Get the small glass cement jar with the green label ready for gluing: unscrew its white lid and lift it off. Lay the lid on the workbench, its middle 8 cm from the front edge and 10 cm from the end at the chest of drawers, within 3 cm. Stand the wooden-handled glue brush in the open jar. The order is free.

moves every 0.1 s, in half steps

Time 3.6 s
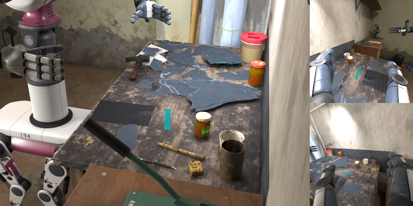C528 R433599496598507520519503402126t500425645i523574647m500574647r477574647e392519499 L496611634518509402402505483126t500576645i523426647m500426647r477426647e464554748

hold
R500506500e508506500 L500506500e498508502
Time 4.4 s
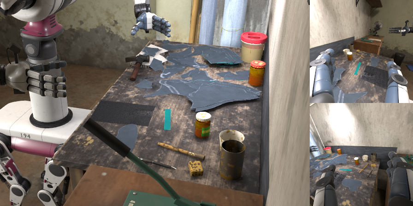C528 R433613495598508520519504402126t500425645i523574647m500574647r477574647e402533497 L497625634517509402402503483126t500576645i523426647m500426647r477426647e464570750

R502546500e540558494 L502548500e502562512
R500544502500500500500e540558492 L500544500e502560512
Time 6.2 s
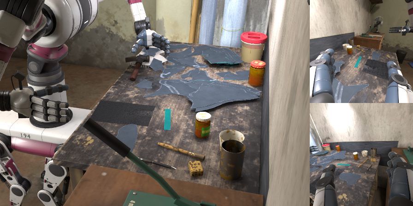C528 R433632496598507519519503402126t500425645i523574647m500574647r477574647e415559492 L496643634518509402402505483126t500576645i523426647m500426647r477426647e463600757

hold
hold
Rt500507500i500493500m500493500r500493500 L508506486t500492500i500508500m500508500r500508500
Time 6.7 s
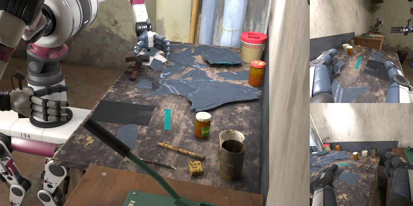C528 R433632496598507519519503402114t500433646i523564647m500564647r477564647e415559492 L499645629519509402402505482114t500567645i523436647m500436647r477436647e468601755

Rt500509499i500490499m500490499r500490499 L532518436502492502500t500491499i500511499m500511499r500511499
Rt500507499i500489499m500489499r500489499 L538522422504488502500t500493500i500511500m500511500r500511500
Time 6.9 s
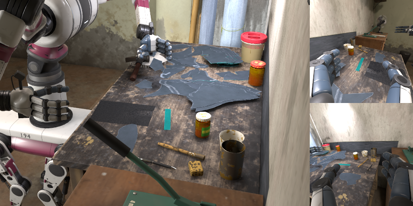C528 R433632496598507519519503402104t500438645i523559647m500559647r477559647e415559492 L503646622522510403402504479103t500562645i523442647m500442647r477442647e475603749

Rt500506500i500496500m500496500r500496500 L540526414504486504500t500494500i500504500m500504500r500504500
Rt500506500i500495500m500495500r500495500 L541528412504484504500t500494500i500505500m500505500r500505500
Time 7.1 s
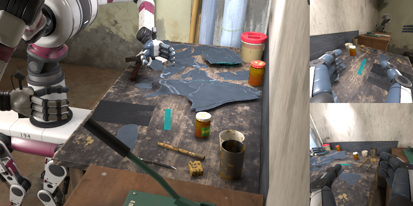C528 R433632496598507519519503402097t500441645i523555647m500555647r477555647e415559492 L507649612526511404404503474096t500559645i523445647m500445647r477445647e483607741

Rt500502500 L543528412506484504500t500498500i500502500m500502500r500502500
Rt500506501i500492500m500492500r500492500 L543528412506484504500t500494501i500507500m500507500r500507500
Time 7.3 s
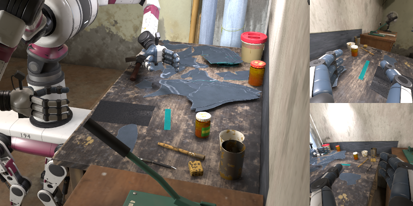C528 R433632496598507519519503402092t500443645i523553647m500553647r477553647e415559492 L512652603531514406405502469093t500558646i523447647m500447647r477447647e492608731

Rt500503500i500499500m500499500r500499500 L545528410504484504500t500497499i500501500m500501500r500501500
Rt500503500i500498500m500498500r500498500 L545528410504484504500t500498500i500501500m500501500r500501500
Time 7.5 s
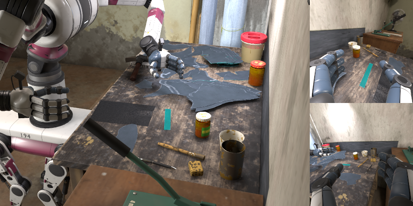C528 R433632496598507519519503402088t500445646i523550647m500550647r477550647e415559492 L517655593536515408407501464088t500555646i523449647m500449647r477449647e499608719

Rt500502499i500502500m500502500r500502500 L543528412504484502500t500489500i500505500m500505500r500505500e541508390
L544532414506484502500t500499500i500499500m500499500r500499500e533504386
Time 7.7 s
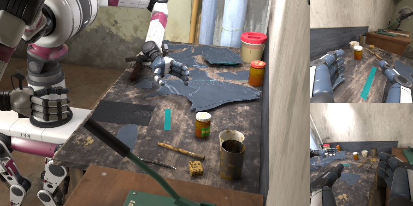C528 R433632496598507519519503402087t500446645i523551647m500551647r477551647e415559492 L521659583541517410409501459083t500551646i523451647m500451647r477451647e504609707

R500500500 L544536414504484504500e527498380
L544540416504484504500t500503499e517508386
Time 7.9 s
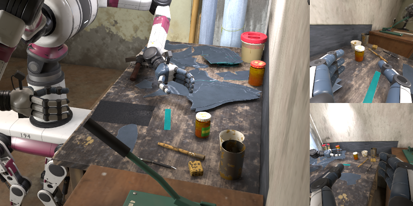C528 R433632496598507519519503402087t500447645i523551647m500551647r477551647e415559492 L526663574545518413411500454085t500552646i523449647m500449647r477449647e507609695

L542546420504484502500e505524398
L538550432e496536416
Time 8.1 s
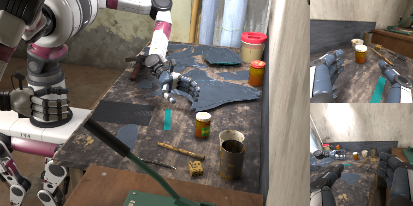C528 R433632496598507519519503402087t500447645i523551647m500551647r477551647e415559492 L530668565549520415413500450087t500553645i523448647m500448647r477448647e507612684

L534550442502494500500e490540434
L526544460
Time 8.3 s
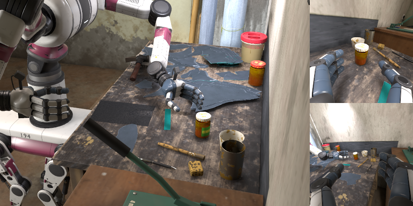C528 R433632496598507519519503402087t500447645i523551647m500551647r477551647e415559492 L533673560550520416414500449087t500553645i523448647m500448647r477448647e506617676

L516534474
L508516488500500500500
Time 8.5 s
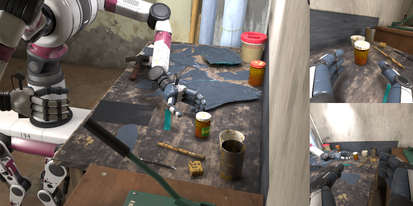C528 R433632496598507519519503402087t500447645i523551647m500551647r477551647e415559492 L535676557550520416414500449087t500553645i523448647m500448647r477448647e505620673

hold
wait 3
R502500500
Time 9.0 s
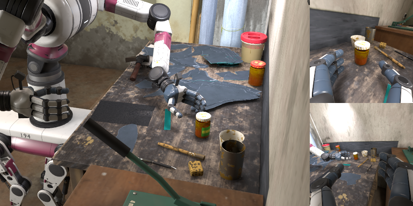C528 R433632496598507519519503402087t500447645i523551647m500551647r477551647e415559492 L535676557550520416414500449087t500553645i523448647m500448647r477448647e505620672

R508500498
R518502494500498498500e510504502
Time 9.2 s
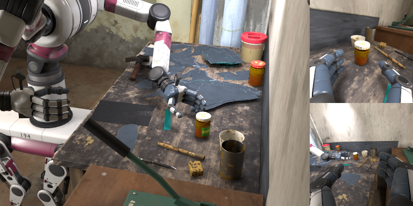C528 R433632496598507519519503402087t500447645i523551647m500551647r477551647e415558492 L535676557550520416414500449087t500553645i523448647m500448647r477448647e505620672

R528502490498498496500e516504504 L500502500
R538504488498498494500e520504504
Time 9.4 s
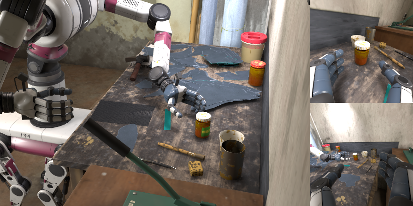C528 R436632494598506520520502402087t500447645i523551647m500551647r477551647e417559492 L535677557550520416414500449087t500553645i523448647m500448647r477448647e505620672

R550502486498500494500e520504506 L502500500
R558502486500500492500e526502508
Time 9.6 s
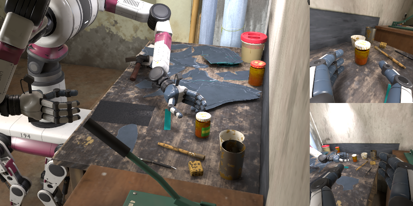C528 R442632493598503521521501402087t500447645i523552647m500552647r477552647e419559493 L535676557550520416414500449087t500553645i523448647m500448647r477448647e505620672

R568502486500498490500e528506508
R582500486500498490500e536506512
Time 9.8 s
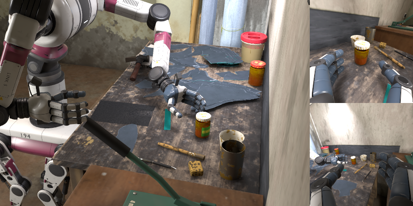C528 R449632491598500522522501402087t500447645i523552647m500552647r477552647e422560493 L535677557550521416414500449087t500553645i523448647m500448647r477448647e505620672

R592496489502500486500e536506512
R602492497506500484500e540510516 Le502502502
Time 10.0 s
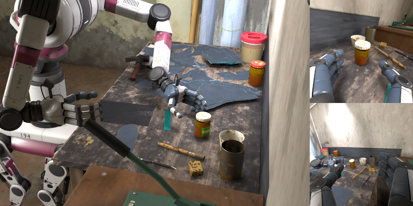C528 R458632490597494523523500403087t500447645i523552647m500552647r477552647e426561495 L535676557550520416414500449087t500553645i523448647m500448647r477448647e505620672

R614490501508502482500e546512520
R622484509510502480500e546512522
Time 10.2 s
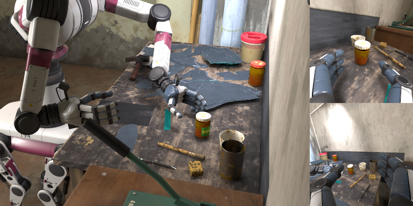C528 R471631490597487523523501403087t500447645i523552647m500552647r477552647e431563497 L535677557550520416414500449087t500553645i523448647m500448647r477448647e505620672

R624480517516502478500e548514524
R632478525522502476500e550518526
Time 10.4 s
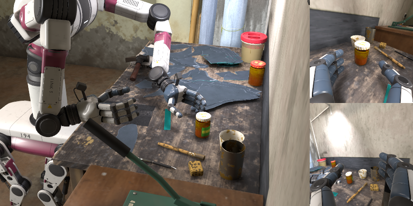C528 R484628492595478522523504403087t500447645i523552647m500552647r477552647e436564499 L535676557550520416414500449087t500553645i523448647m500448647r477448647e505620672

R636474537526502476500e552522530
R634466547532504474500e552524532
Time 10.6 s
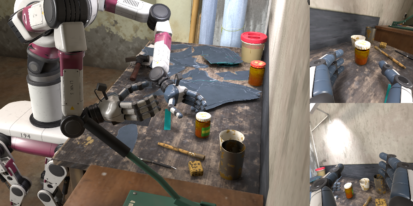C528 R499625495592467519524511404087t500447645i523552647m500552647r477552647e441567502 L535677557550521416414500449087t500553645i523448647m500448647r477448647e505620672

R632462555538504474500e552524536
R628462559544504474500e552528538
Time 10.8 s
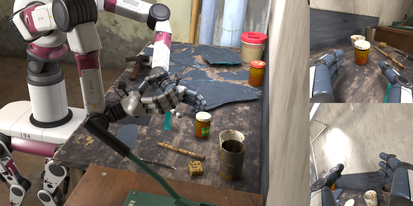C528 R513621500588455513525522406087t500447645i523552647m500552647r477552647e447570506 L535677557550521416414500449087t500553645i523448647m500448647r477448647e505620672

R618460563550504474500e552530542
R608462567558504474500e550534542
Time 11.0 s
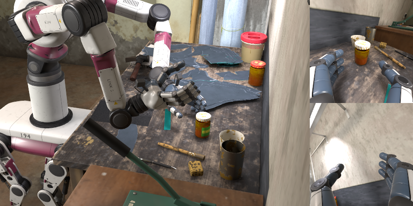C528 R526616507583445503527536410087t500447645i523552647m500552647r477552647e453573510 L535677557550520416414500449087t500553645i523448647m500448647r477448647e505620672

R600468569566504476500e546534544
R588474567572506478500e544536546
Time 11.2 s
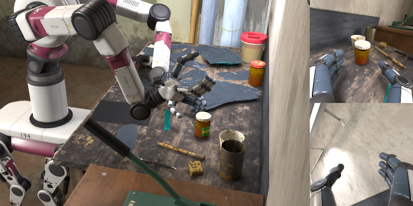C528 R537612514577438488530553421087t500447645i523552647m500552647r477552647e458577515 L535677557550521416414500449087t500553645i523448647m500448647r477448647e505620672

R576480566576506480500e540534548
R566494562580506484500e538536550
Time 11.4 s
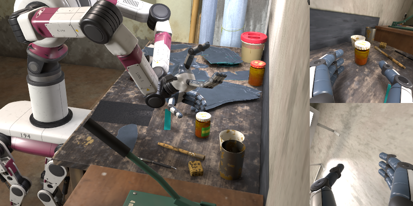C528 R545610520571437469534570437087t500447645i523552647m500552647r477552647e462581520 L535676557550520416414500449087t500553645i523448647m500448647r477448647e505620672

R558506560584506486500e534536550
R548520560588506489500e530536548
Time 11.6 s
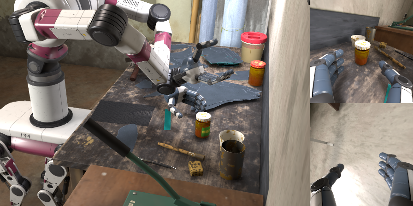C528 R552610526567446449538584460087t500447645i523552647m500552647r477552647e466585525 L535677557550520416414500449087t500553645i523448647m500448647r477448647e505620672

R538534558590510491500e526536548
R528546552592514495500e522536544
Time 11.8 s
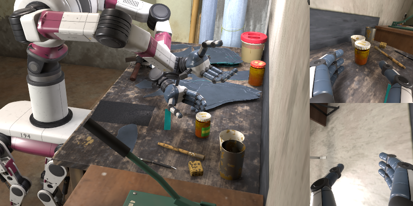C528 R556614531563464431540591489087t500447645i523552647m500552647r477552647e469589530 L535677557550520416414500449087t500553645i523448647m500448647r477448647e505620672

R518562538594520503500e516532536
R506578518594526511500e510528524
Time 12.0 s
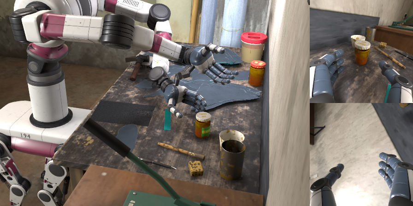C528 R558621535557490419540590518087t500447645i523552647m500552647r477552647e471593535 L535677557550520416414500449087t500553645i523448647m500448647r477448647e505620672

R492588498590532517500e504524510
R482590486584534524500e500520496
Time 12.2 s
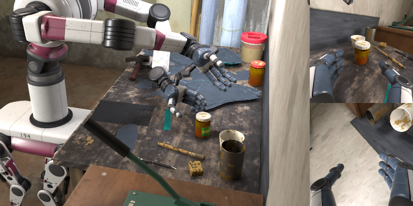C528 R557631536547522415539582543087t500447645i523552647m500552647r477552647e472596536 L535676557550520416414500449087t500553645i523448647m500448647r477448647e505620672

R476584482578534526500e496514486
R472572486574532524500e494510482
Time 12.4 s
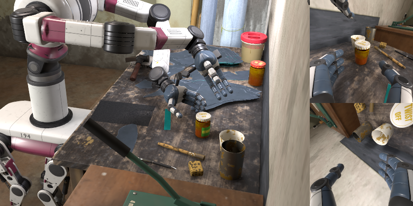C528 R555641534533550420539570560087t500447645i523552647m500552647r477552647e472598535 L535677557550520416414500449087t500553645i523448647m500448647r477448647e505620672

R472562492568528522500e492508478
R472550498564524518500e490506478
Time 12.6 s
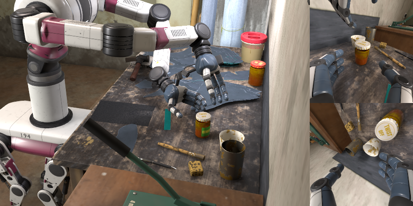C528 R551649533520571433541556572087t500447645i523552647m500552647r477552647e471599533 L535676557550520416414500449087t500553645i523448647m500448647r477448647e505620672

R476540504560524516500e490506478
R480528510556522512500e492504480
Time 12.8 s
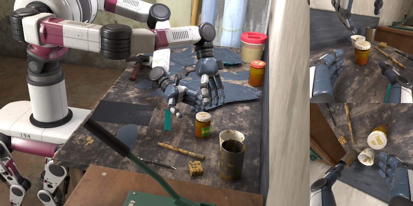C528 R548653534511586450545541579087t500447645i523552647m500552647r477552647e470599531 L535676557550520416414500449087t500553645i523448647m500448647r477448647e505620672

R484522512552518510500e492506480
R490510514546516506500e492502482
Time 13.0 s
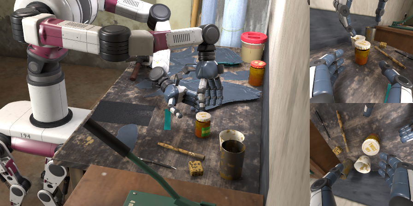C528 R546656536505594467550527582087t500447645i523552647m500552647r477552647e469600528 L535677557550520416414500449087t500553645i523448647m500448647r477448647e505620672

R492504514540514504500e494502486
R496502512534512504500e494504488
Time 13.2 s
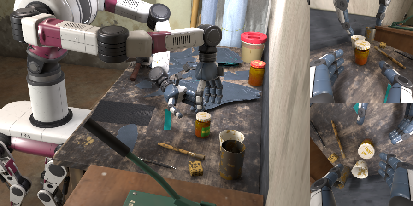C528 R545657538502598481554515583087t500447645i523552647m500552647r477552647e468600527 L535676557550520416414500449087t500553645i523448647m500448647r477448647e505620672

R498498510528510502500e496502490
R498498510522508502500
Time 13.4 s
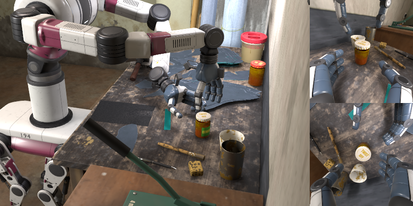C528 R545657539500600492557506582087t500447645i523552647m500552647r477552647e468600526 L535677557550521416414500449087t500553645i523448647m500448647r477448647e505620672

R498496506516506500500
R500500504510502500500
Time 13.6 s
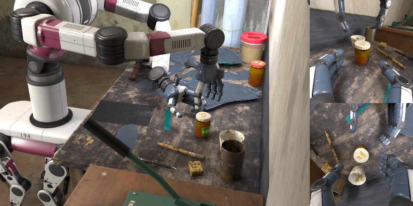C528 R545656540500600498559501581087t500447645i523552647m500552647r477552647e467601525 L535676557550520416414500449087t500553645i523448647m500448647r477448647e505620672

hold
hold
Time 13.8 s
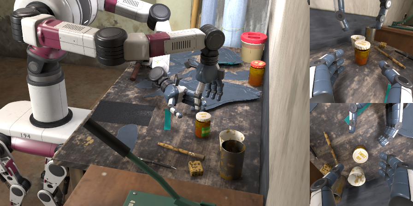C528 R545656541500600500559500581087t500447645i523552647m500552647r477552647e467601525 L535677557550520416414500449087t500553645i523448647m500448647r477448647e505620672

hold
hold
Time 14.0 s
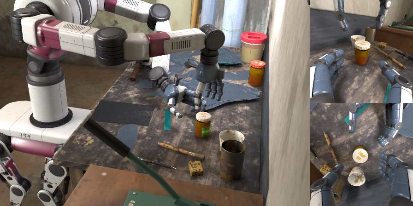C528 R545656541500600500559500581087t500447645i523552647m500552647r477552647e467601525 L535676557550520416414500449087t500553645i523448647m500448647r477448647e505620672

R498512500t500504500i500497500m500497500r500497500 L508506488t500494500i500503500m500503500r500503500
R498524500t500506500i500495500m500495500r500495500 L516510472t500493500i500505500m500505500r500505500
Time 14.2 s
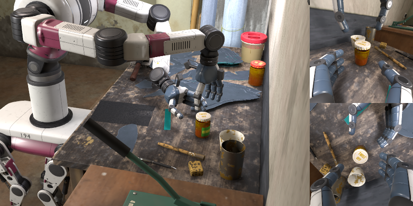C528 R545658541500600500559500581085t500448645i523551647m500551647r477551647e467601525 L536677555550520416414500449084t500551645i523449647m500449647r477449647e505621671

R498538498t500505500i500495500m500495500r500495500 L522516458
R496542500i500495500m500495500r500495500 L528518452t500497500i500505500m500505500r500505500
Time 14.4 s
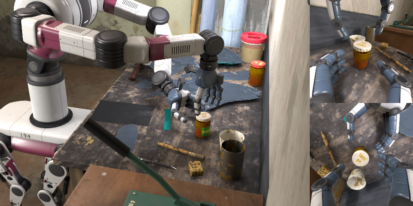C528 R545662541500600500559500581079t500451645i523547647m500547647r477547647e467603525 L539679551550520416414500449077t500548645i523453647m500453647r477453647e503622667

R496540500500502500500t500502500i500495500m500495500r500495500 L526518456t500499500i500505500m500505500r500505500
R498532498t500506500i500491500m500491500r500491500 L522516464t500495500i500509500m500509500r500509500
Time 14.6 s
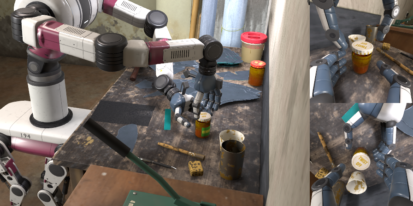C528 R544666540500600500560500580075t500452645i523544647m500544647r477544647e466605524 L541681546550520416414500449074t500547645i523456647m500456647r477456647e501625661

R498526500t500510500i500488500m500488500r500488500 L518512472t500491500i500512500m500512500r500512500
R498522502t500510500i500488500m500488500r500488500 L514510478t500490500i500512500m500512500r500512500
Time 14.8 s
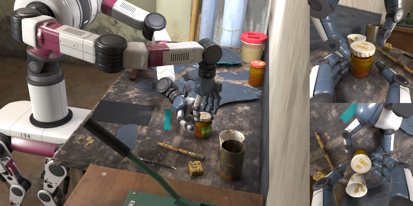C528 R544669541500600500560500580063t500457645i523537647m500537647r477537647e466607524 L543682543550520416414500449062t500543645i523463647m500463647r477463647e500627658

R498512500t500510500i500488500m500488500r500488500 Lt500489500i500511500m500511500r500511500
Rt500511500i500495500m500495500r500495500 Lt500489500i500505500m500505500r500505500
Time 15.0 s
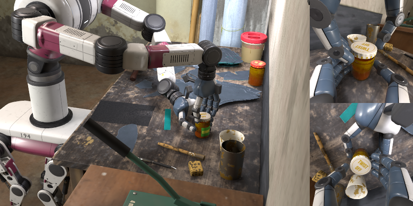C528 R544670540500600500560500580051t500462645i523531647m500531647r477531647e466607524 L544683542550520416414500449051t500537645i523469647m500468647r477468647e499627656

R500500500t500511500i500495500m500495500r500495500 L500500500t500495500i500505500m500499500r500505500
Rt500503500i500498500m500497500r500498500 Lt500496499i500502499m500503499r500503499
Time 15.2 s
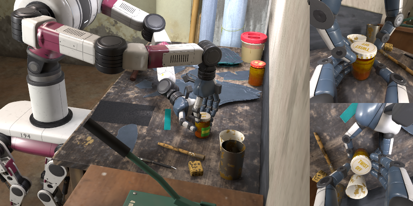C528 R544670540500600500560500580049t500466645i523529647m500532647r477529647e466607524 L544682542550520416414500449051t500536645i523469647m500467647r477468647e499627656

Rt500511497i500493498m500490498r500493498 Lt500486497i500508498m500509498r500508498
Rt500520494i500489497m500485496r500489497 Lt500477493i500513497m500514497r500513497
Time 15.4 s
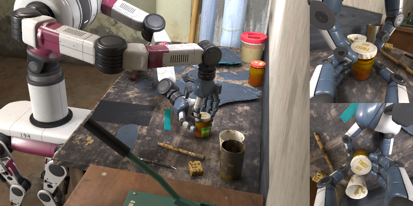C528 R544670540500600500560500580048t500466645i523526646m500532647r477526646e466607524 L544683542550520416414500449049t500535645i523470646m500469646r477469646e499627656

R500500500500498502500t500524493i500489497m500483496r500489497 Lt500474492i500514497m500514497r500514497
R500500500500488502500t500525492i500489498m500479495r500489498 Lt500474492i500515497m500515497r500515497
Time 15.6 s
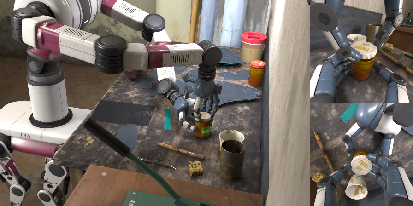C528 R544670540499600500559500581047t500468644i523523645m500532647r477523645e466607525 L544683542550520416414500449047t500534644i523470646m500469646r477469646e499627656

R500500502500476500500i500491498 Lr500516497
R500500500500456500500t500525492m500478495
